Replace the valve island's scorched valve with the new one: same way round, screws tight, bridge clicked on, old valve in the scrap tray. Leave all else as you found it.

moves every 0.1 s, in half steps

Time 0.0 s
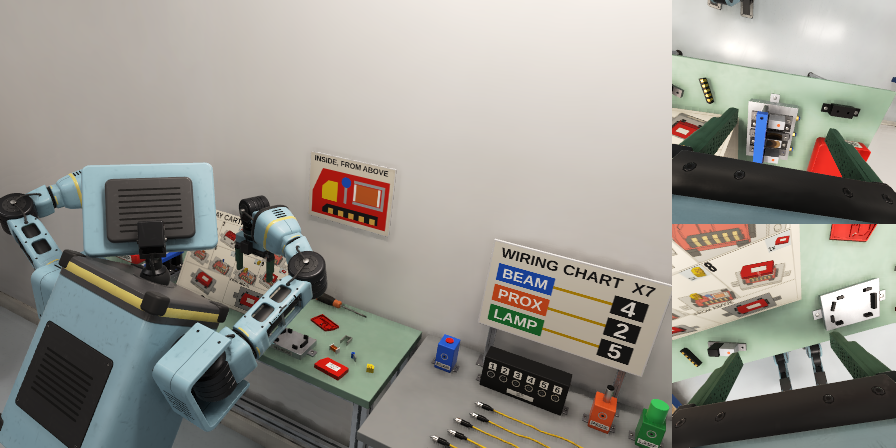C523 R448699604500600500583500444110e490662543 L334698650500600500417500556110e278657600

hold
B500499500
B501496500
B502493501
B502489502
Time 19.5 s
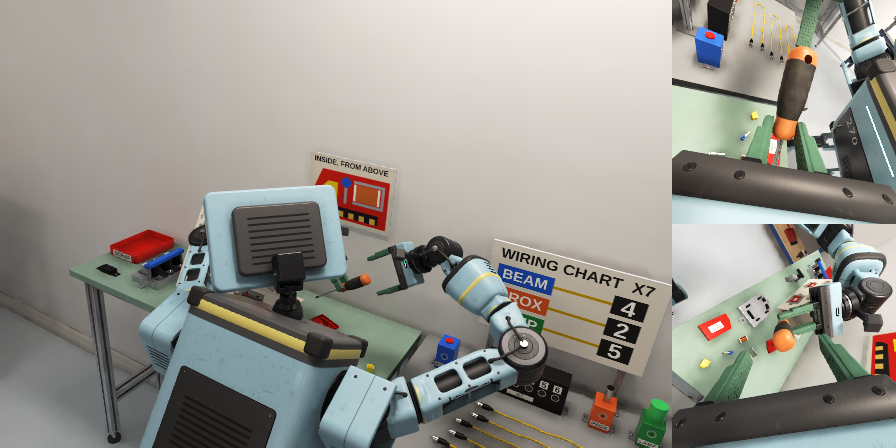C523 R532671561429558541470423557084e604663473 L515687570549557434436472428027e414673600

R446544533e488494539
R458536526
R473522514
R486514507
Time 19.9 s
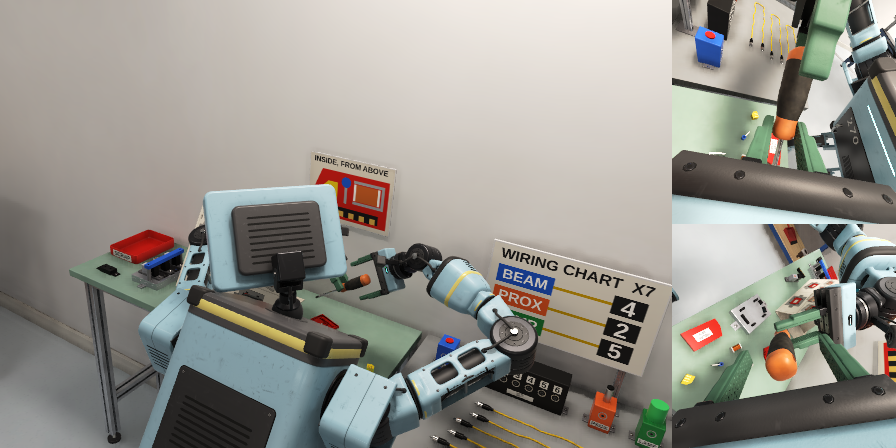C523 R523678566429558541470423557084e602663480 L515687570549558434436472428027e414673600

R496504502
hold
hold
R494508506500500498464
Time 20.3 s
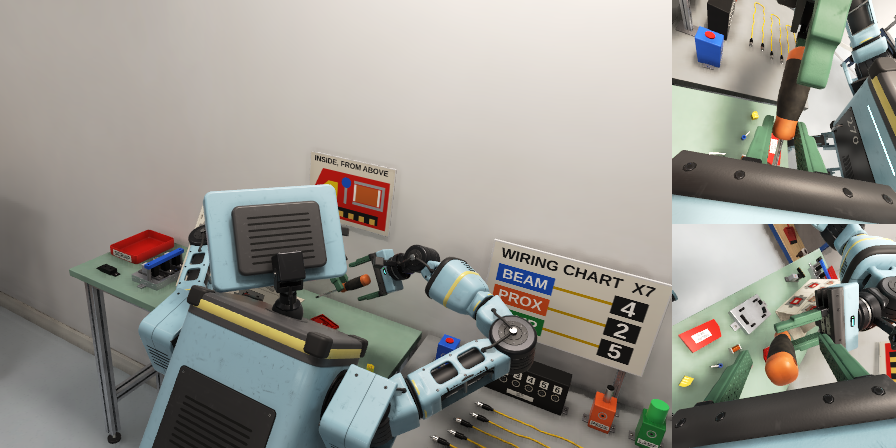C523 R522679567429558541470423557084e602663480 L516687570549558434436472428027e414673600

R487518511502502498500
R485522513502502498500 L500500500
R487520511500502496500
R494512506
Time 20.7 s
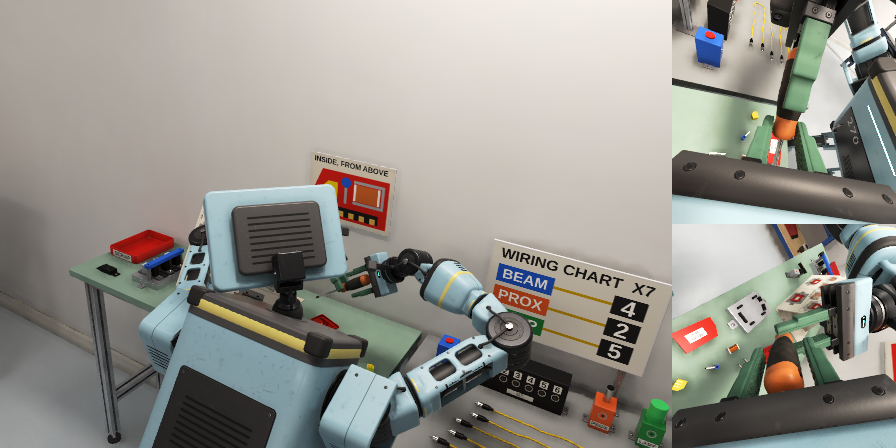C523 R519683569431559542469424557048e600662483 L516687570549558434436472428027e414673600

hold
hold
R500500500500500500460
R498500500500500500460
R498500500500500500460
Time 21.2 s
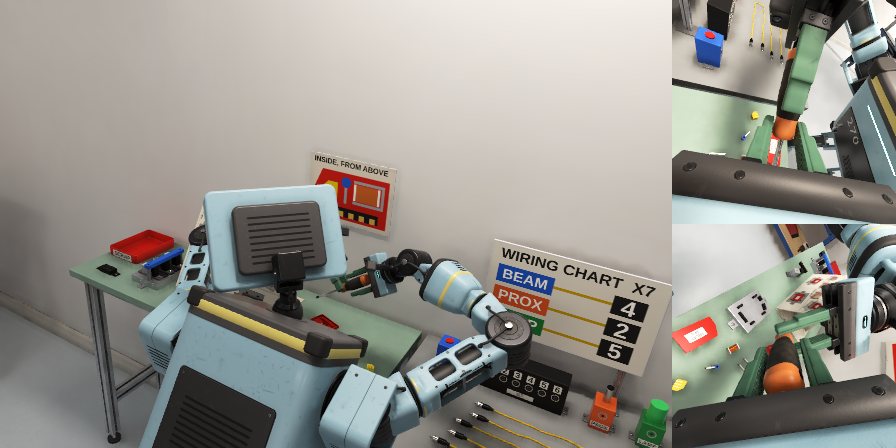C523 R519683569431559542469424557033e600662483 L516687570549558434436472428027e414673600

R500500500500500500467
hold
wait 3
L500500500500500500523
hold
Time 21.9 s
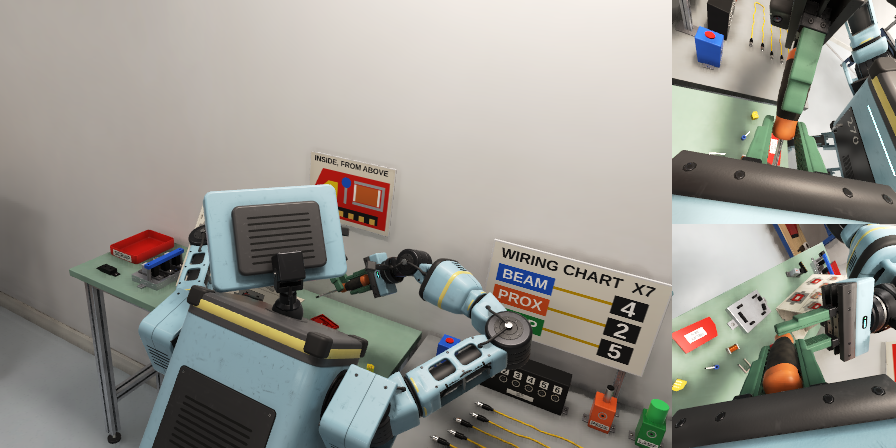C523 R519683569431559542469423556030e600662483 L516687570549558434436472428027e414673600

hold
hold
hold
hold
L496494506
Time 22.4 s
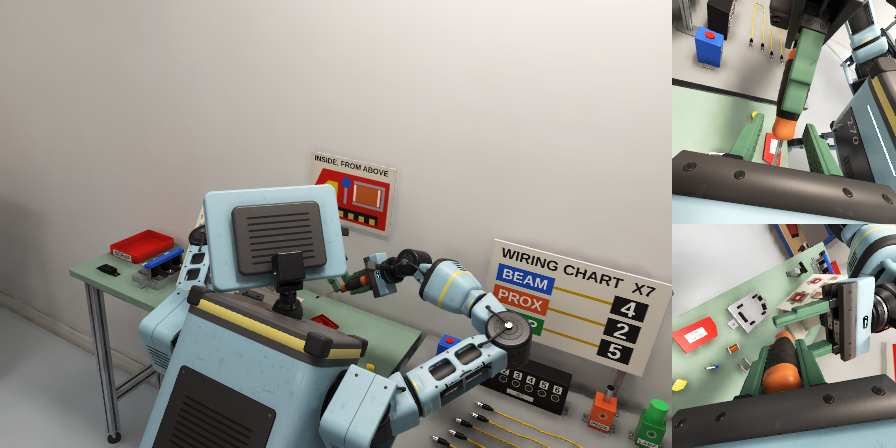C523 R519684569431559542469424557030e600662483 L515687570549558434436472428050e414673600

L487484517
L474470535502500498490
L461460550506504496500
R508500492498504498500 L466474538522516493500
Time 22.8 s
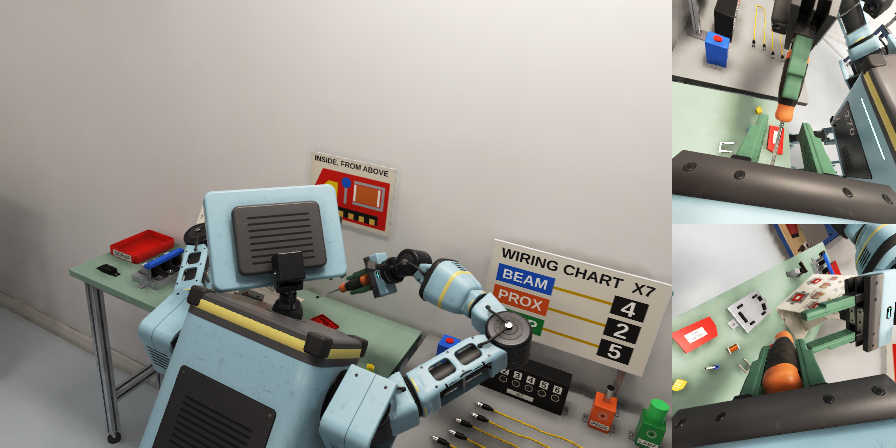C523 R519684569431559542469424557030e600662483 L509680578548559436434477429040e411672599

R523500479494508496500 L481506509545532487500
R545500459486512491500 L499532480557544483500
R566502438481520485500e516496437 L506544468559552485500e528482498
R579502425477526481500e522514431 L508546466559556487500e534478496
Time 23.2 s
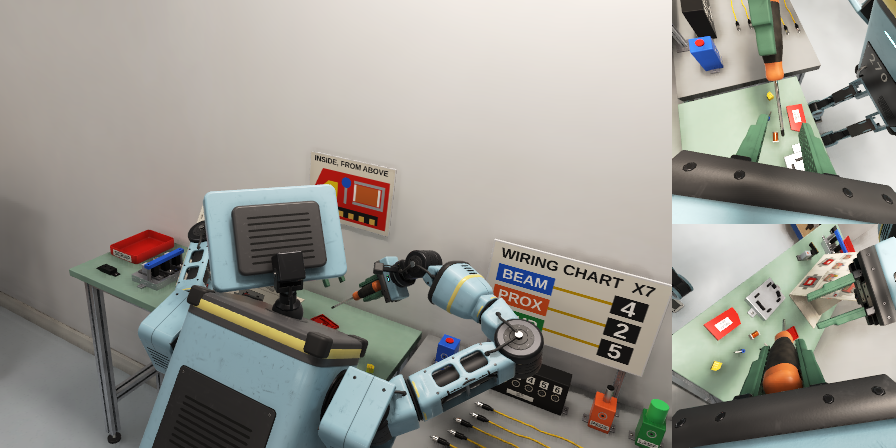C523 R530684559442569543471433568030e602660474 L509687575536578450412511453040e414669599

R589502417475530478500e522526433 L508546468557558491500e536484496
R593504415473530478500e520528435 L508546470552560495500e542484495
R595502413475532478500e516530437 L506546470550562497500
R595500412477534479500e512530441 L506544468548564501500
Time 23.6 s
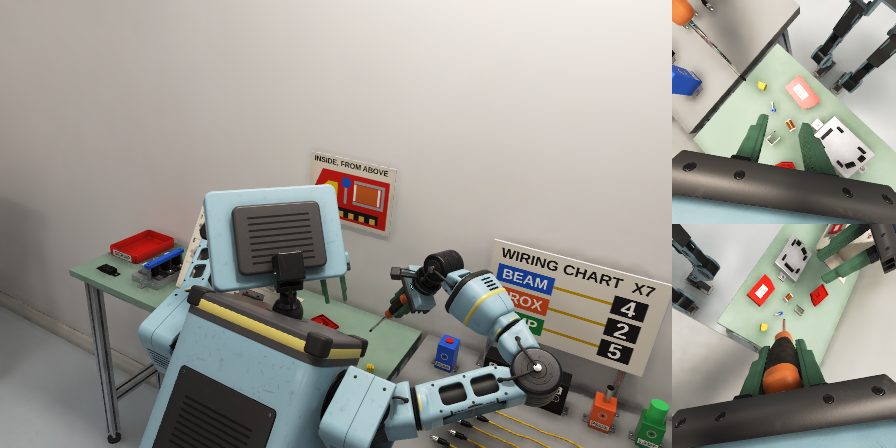C523 R551684540464584540480451585030e607666459 L510697568521593471403523504040e423665597

R593502411479534477500e507526442 L506542468544566507500
R591500415481534477500e503520444 L506540470539566510500
R587500421483534477500e501518448 L506540472535564512500
R572500434487528481500 L505534476529556512500
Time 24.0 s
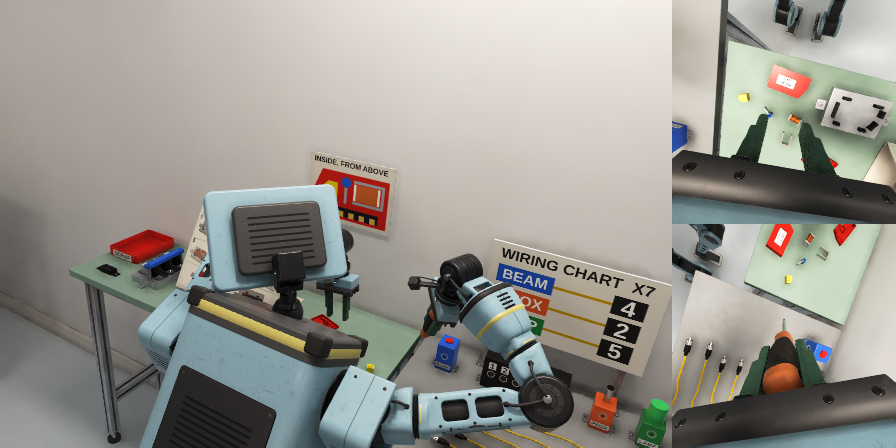C523 R569685523489593535496464593030e608672446 L512706562505600493416508554040e436662594

R549500453491518487500 L503524484519540509500
R528498474494510492500 L500514492512522507500
R511498491
L500500500
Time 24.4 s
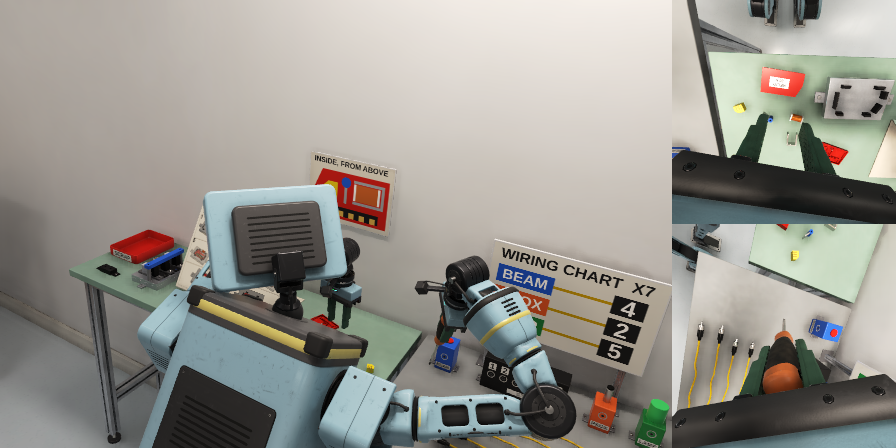C523 R575684518495594533500467594030e608673442 L512709560500600500425500566040e442662593

R500500500
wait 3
B500501500
B500503500
B500504500
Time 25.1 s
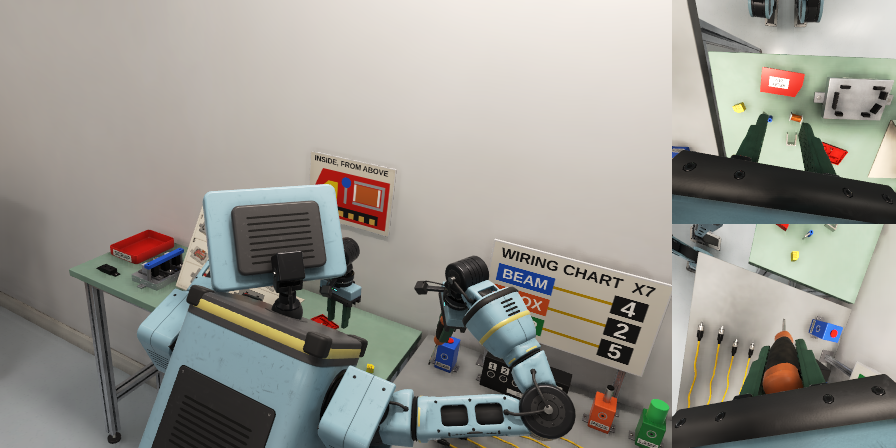C523 R574685518495594533500467594030e607673442 L511709561500600500425500566040e442662593

B500506500
B500508500
B500511500
B500512500
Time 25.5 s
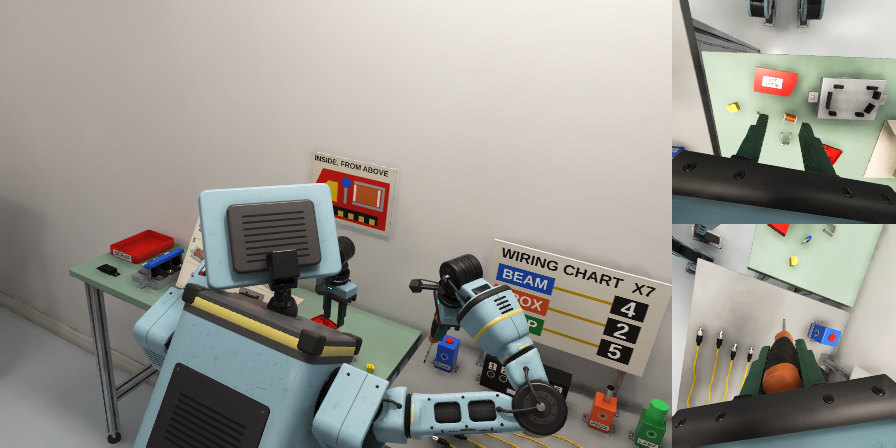C523 R571685520495594533500467594030e604673444 L508709563500600500425500566040e439662594

B500514500
B500516500
B500518500
B500519500
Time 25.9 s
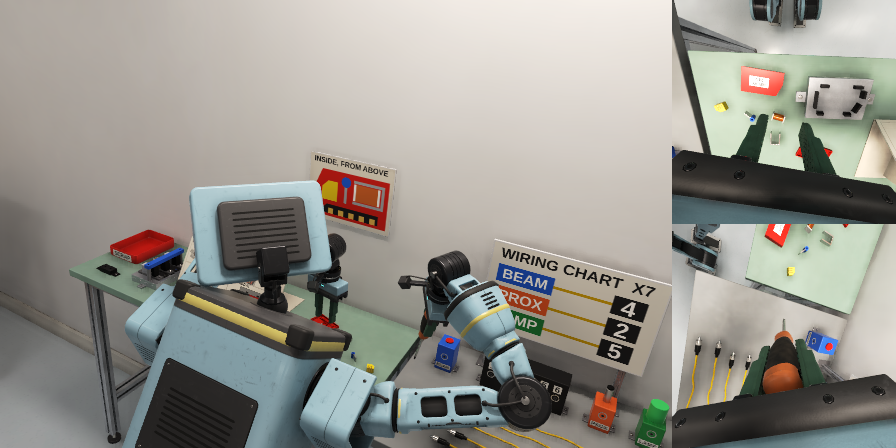C523 R565685523495594533500467594030e598673447 L502709566500600500425500566040e433662598

B500521500
B500522500
B500523499
B500525499
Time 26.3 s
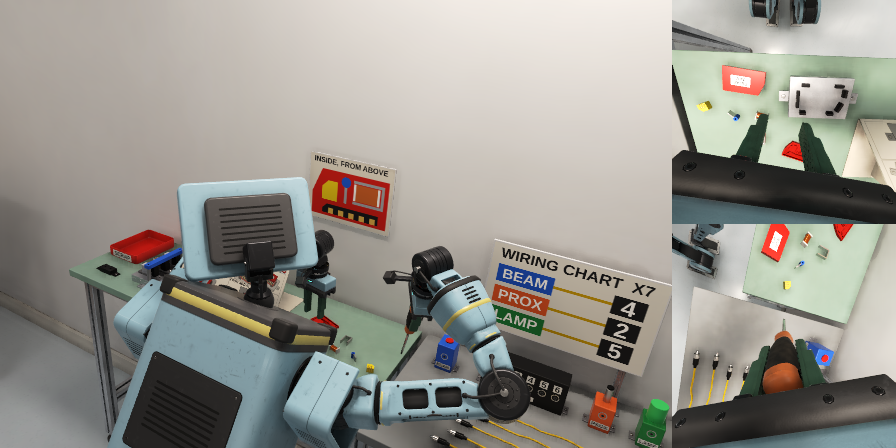C523 R556685528495594533500467594030e590673452 L493709571500600500425500566040e425662603

B500527500
B500529500
B500530500
B500531500
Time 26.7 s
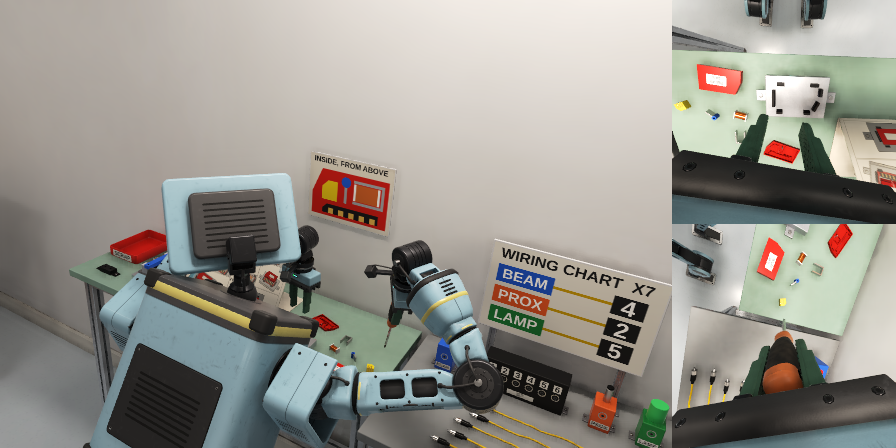C523 R545684535495594533500467594030e579673458 L482709577500600500425500566040e414662609

B500532500
B500533500
B500534500
B500535499
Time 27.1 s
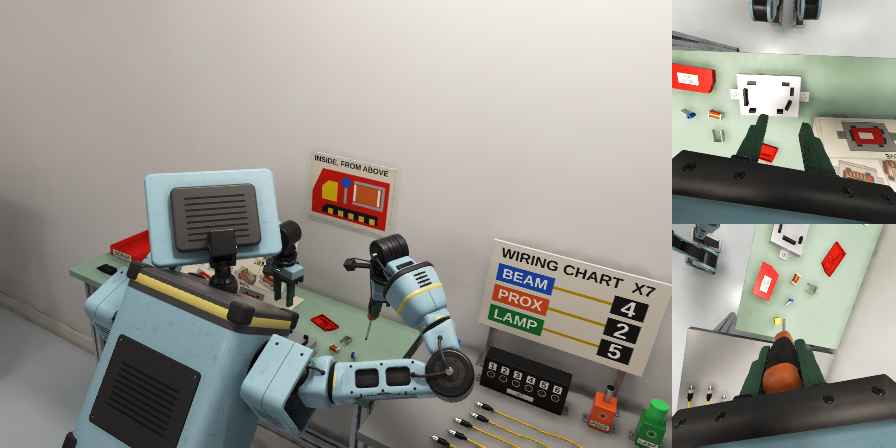C523 R532684542495594533500467594030e567673465 L470709585500600500425500566040e402662616

B500536499
B500537500
B500538500
B500539500
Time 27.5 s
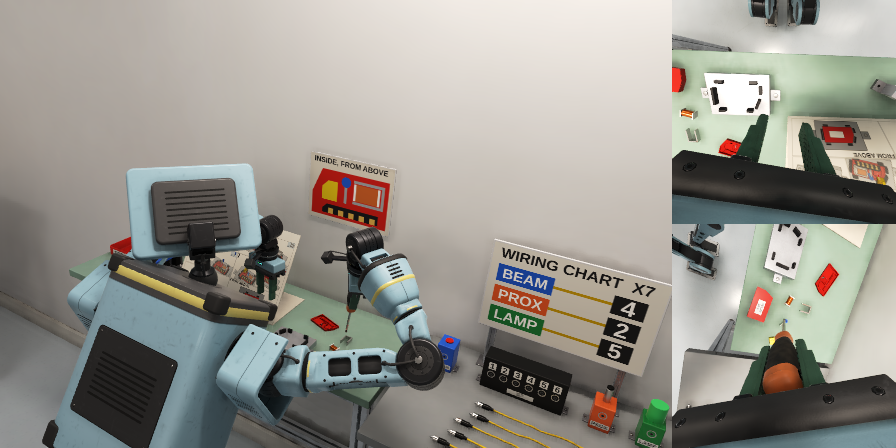C523 R519685550495594533500467594030e553673473 L456709593500600500425500566040e388662624

B500539500
B500539500
B500540499
B500541499
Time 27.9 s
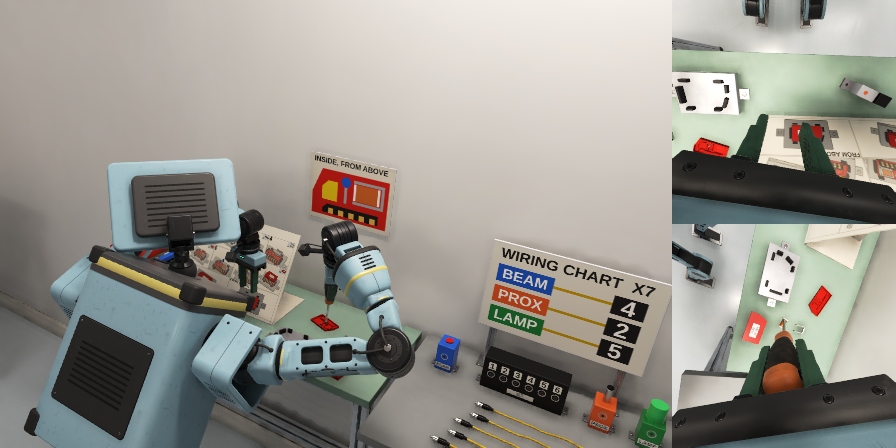C523 R504685559495594533500467594030e538673482 L441709602500600500425500566040e373662633

B500541500
B500541500
B500541500
B500541500
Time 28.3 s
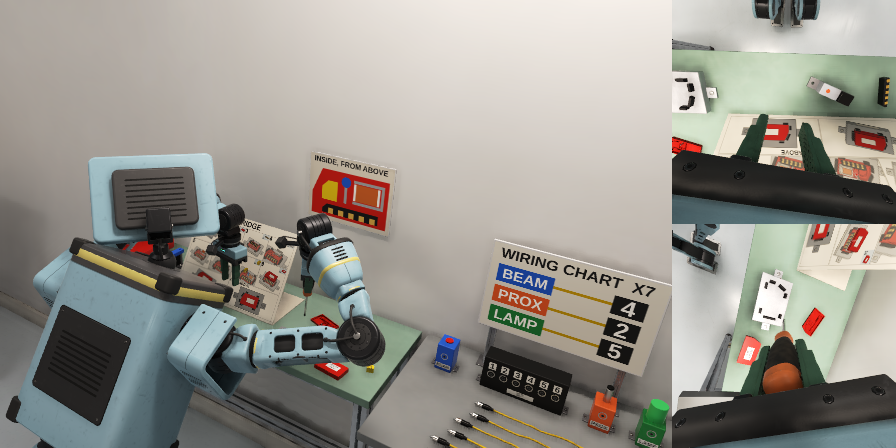C523 R488684568495594533500467594030e523673491 L425709611500600500425500566040e358662642

B500540500
B500540499
B500540499
B500540500
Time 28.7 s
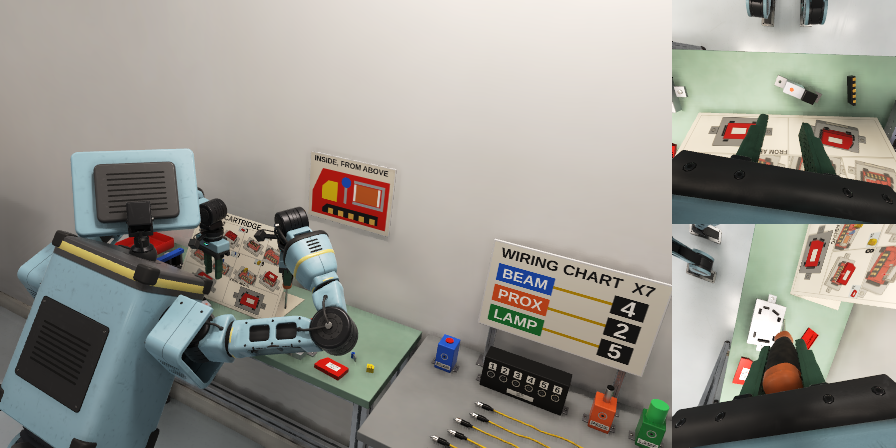C523 R473685576496594533501467594030e507673499 L410709619500600500425500566040e343662651

B500540500
B500539500
B500538500
B500538500
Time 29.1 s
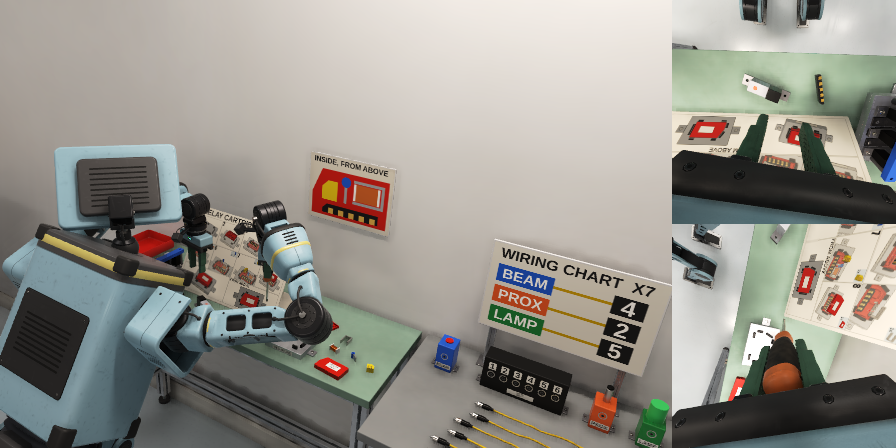C523 R458685585496594533500467594030e493673508 L396709628500600500425500566040e328662660

B500537499
B500536499
B500535500
B500534500
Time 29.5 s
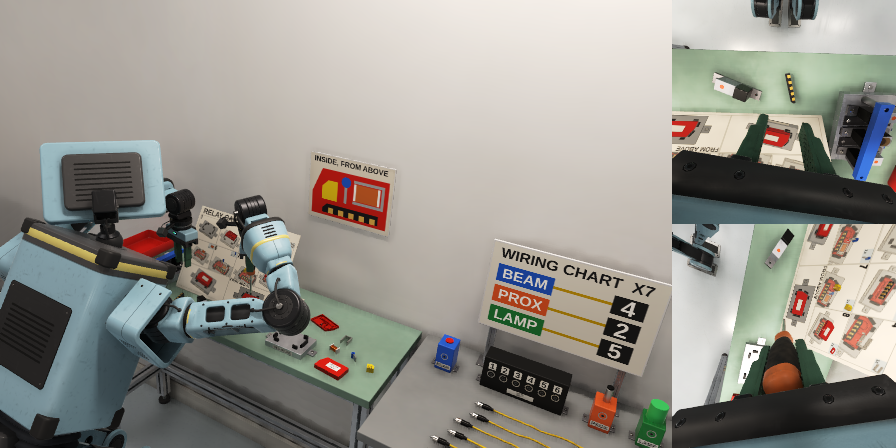C523 R445685593496594533501467594030e479673516 L383709636500600500425500566040e315662668

B500533500
B500532500
B500531500
B500529500
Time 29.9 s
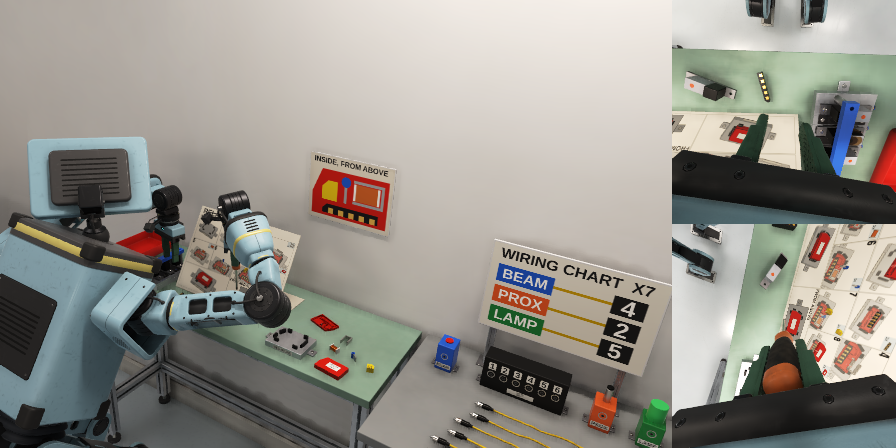C523 R433684600496594533501467594030e467673523 L371709643500600500425500566040e302662675

B500528500
B500526500
B500525499
B500523499
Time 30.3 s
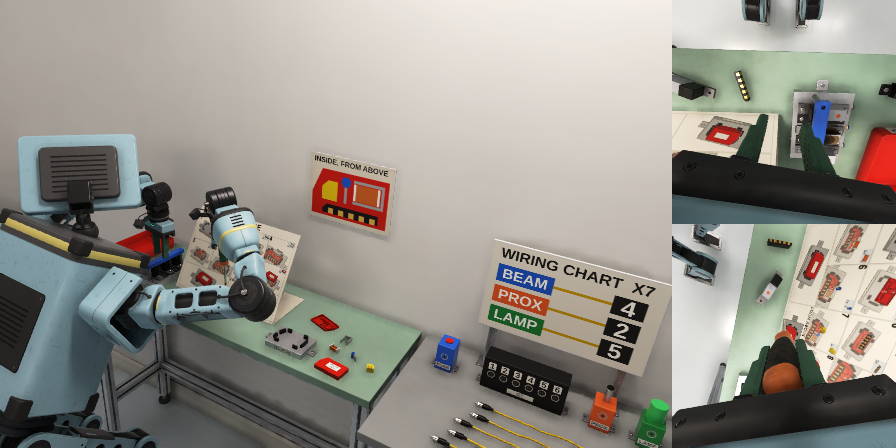C523 R423684605496594533501467594030e457673529 L361709648500600500425500567040e293662681

B500522500
B500520500
B500518500
B500517500
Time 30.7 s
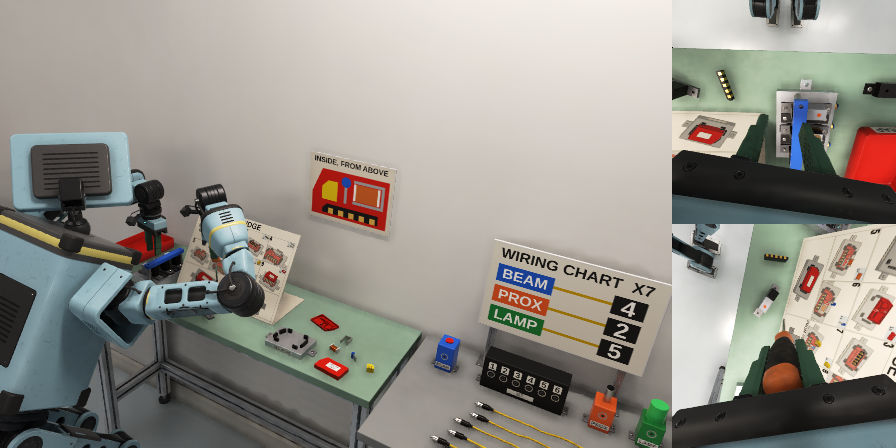C523 R416684610496594533501467594030e449673533 L354709653500600500425500567040e285662685

B500515500
B500513500
B500511500
B500510500
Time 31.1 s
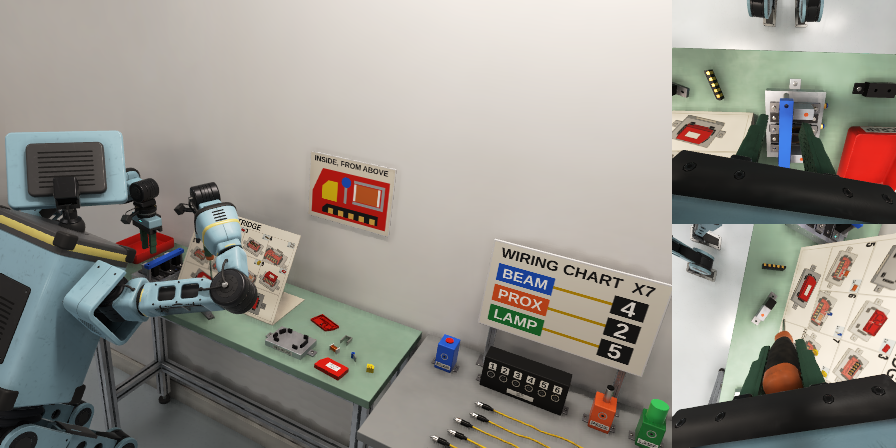C523 R411684612496594533501467594030e444673536 L349709656500600500425500567040e280662688

B500508500
B500505500
B500503500
hold
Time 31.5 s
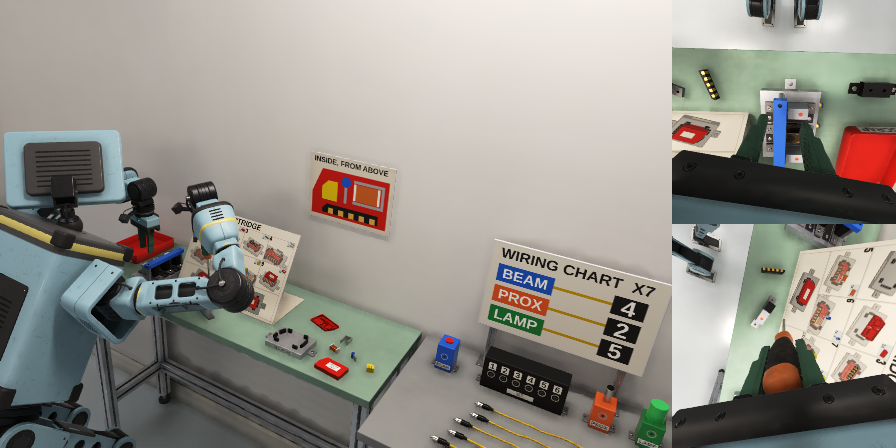C523 R410684613496594533501467594030e442673537 L347709657500600500425500567040e278662689

hold
L502500502
L511504515500494500500
L520510529500488500500
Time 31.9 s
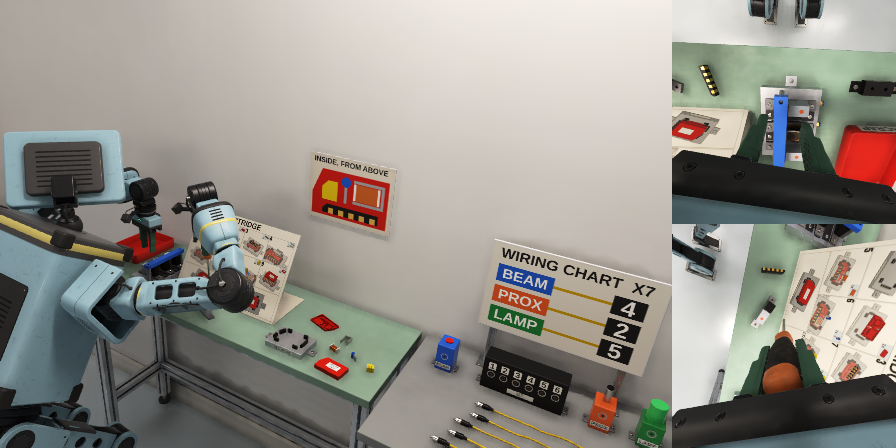C523 R410684613496594533501467594030e442673537 L349709659500600500423500564040e278662689

L533516546500480500500
L543518555500476500500
L537516548502478500500
L524510533502486500500
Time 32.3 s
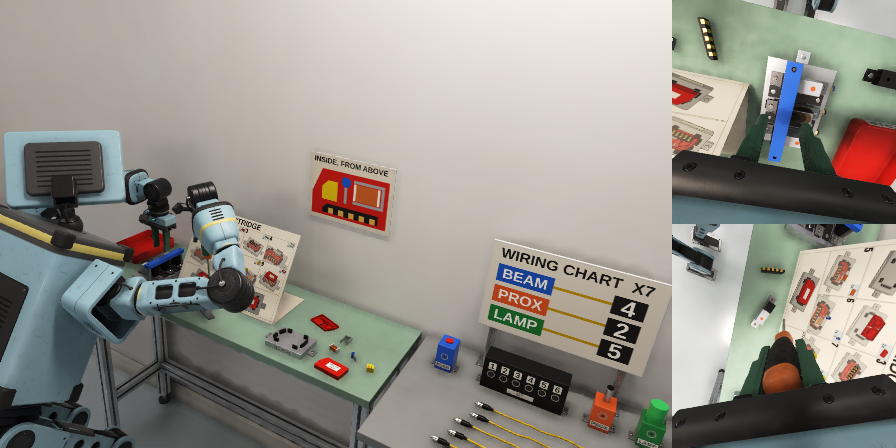C523 R410685613496594533501467594030e442673537 L357712669500600500414500552040e282665689

L511506517500492500500
hold
L500500500
hold
L500500500
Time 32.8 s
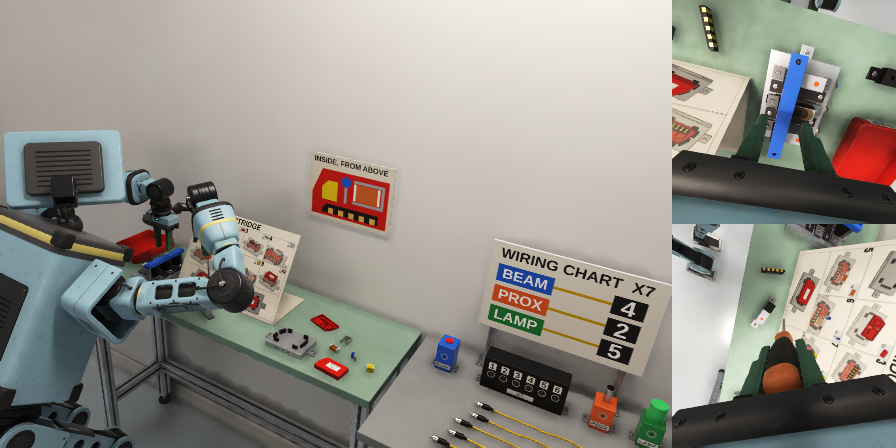C523 R410684613496594533501467594030e442673537 L357713670500600500413500550040e283666689

L500512502502502500500
L500528502e498504502
L498538502502500500500
L498540500
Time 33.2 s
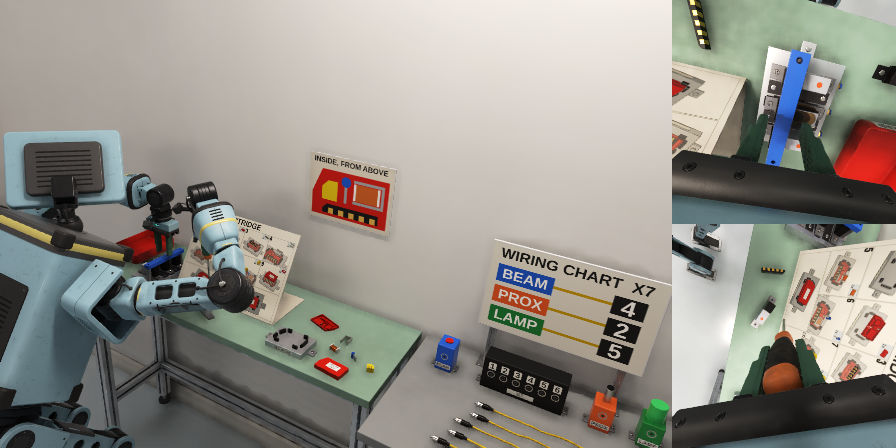C523 R410685613496594533501467594030e442673537 L357719671500600501414499550040e283667689

L500538500
L500530500
L500516500
hold
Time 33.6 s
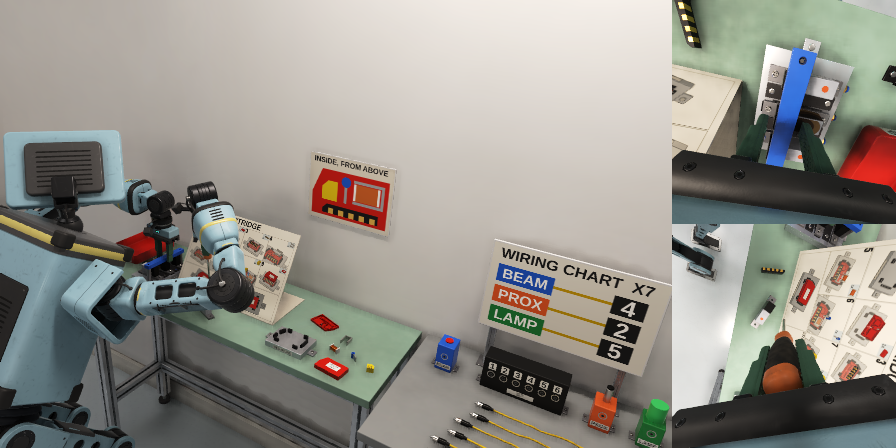C523 R410684613496594533501467594030e442673537 L357724671500600501414499550040e283670690

hold
L500500500500500500460
hold
hold
hold
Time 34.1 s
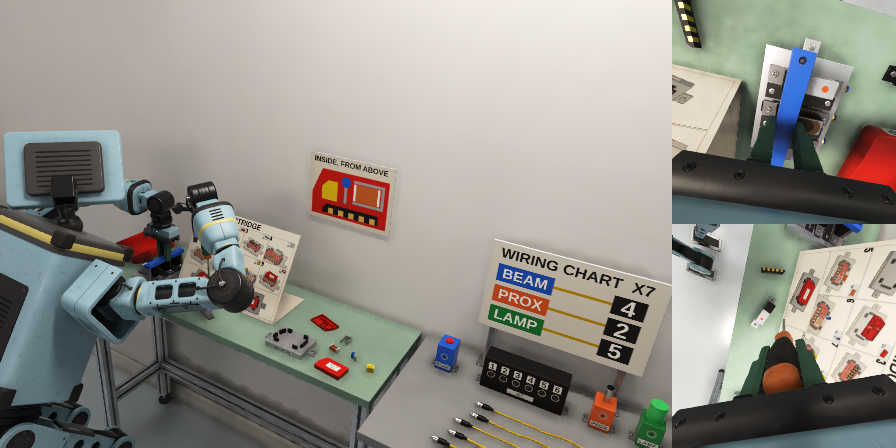C523 R410684613496594533501467594030e442673537 L357724671500600501414499550021e283670690

hold
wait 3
L500490500
L500480500
L500466500
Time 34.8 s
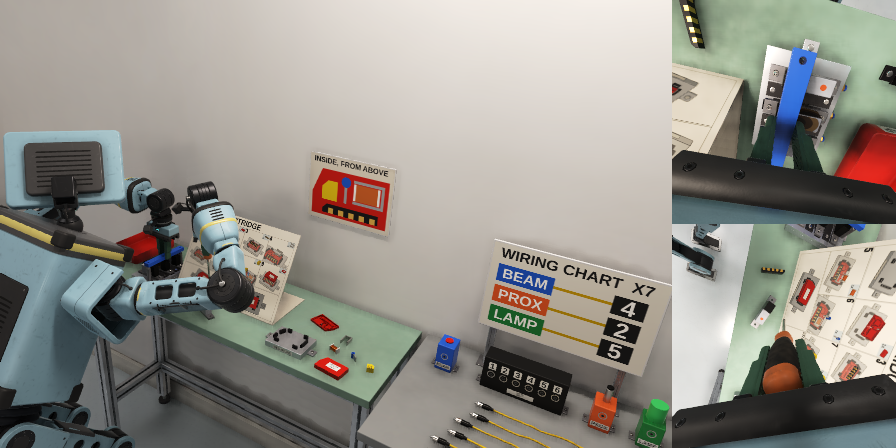C523 R410684613496594533501467594030e442673537 L357721671500600501414499550021e283669690

L494464502
L469468512
L436480524e435488518
L414494535e410498525
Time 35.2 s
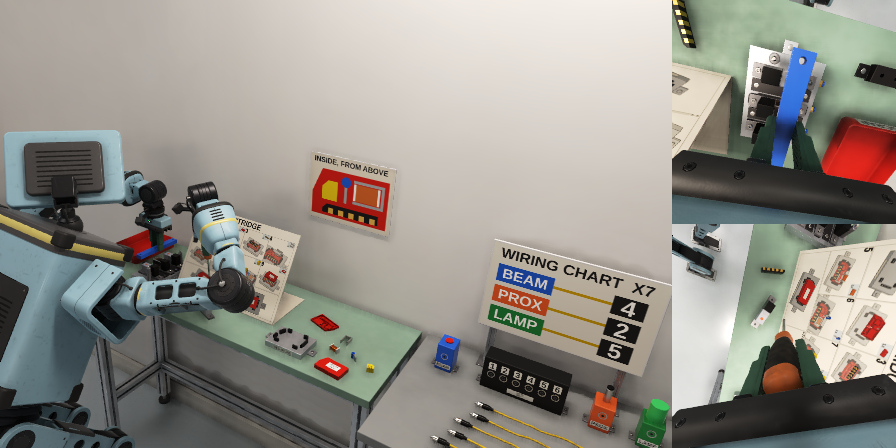C523 R410684613496594533501467594030e442673537 L348716674500600502414499550021e276666692

L404506538498500500500e398508524
L404526536
L414546533
L445572521
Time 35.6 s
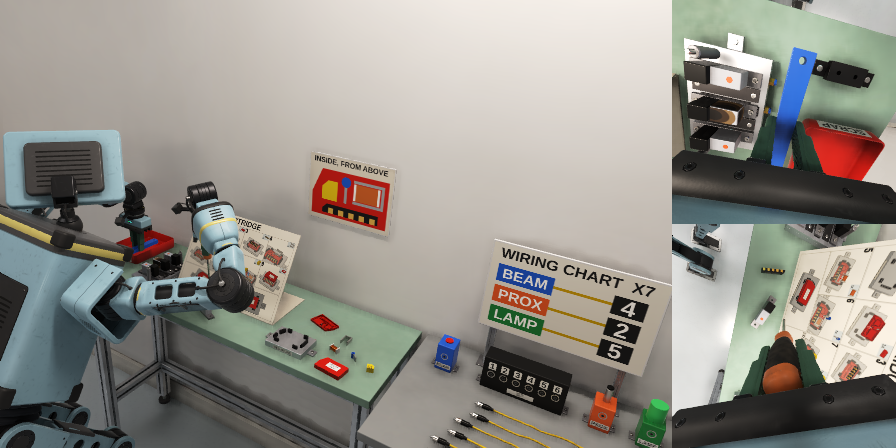C523 R410684613496594533501467594030e442673537 L329723682500600501413500550021e255671696

L475590509
L494584504e494538508
L498564500e500524504
L500544498
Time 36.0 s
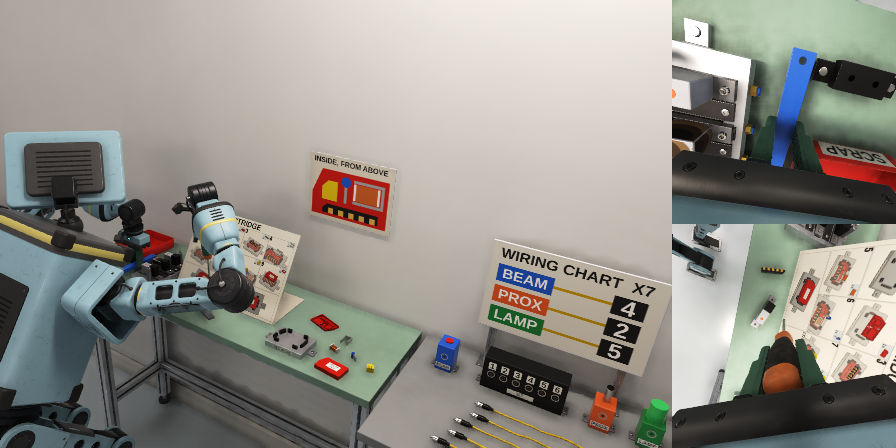C523 R410685613496594533501467594030e442673537 L327740682500600501414499550021e252679698

L500532498
L500516500
hold
hold
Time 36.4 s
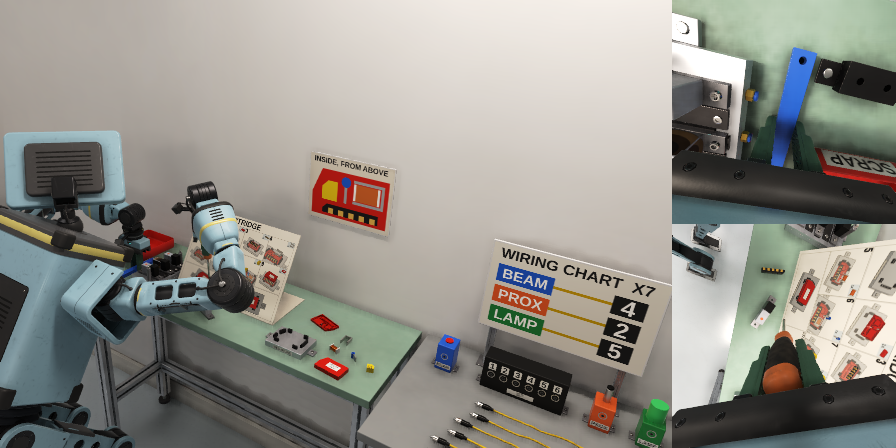C523 R410684613496594533501467594030e442673537 L327742682500600501414500550021e252681698

R489500513498504500500 L500502500500500500513
R474500529494508502500 L500498500
R455500551490514503500 L500482500
R442500569488518505500 L500458502
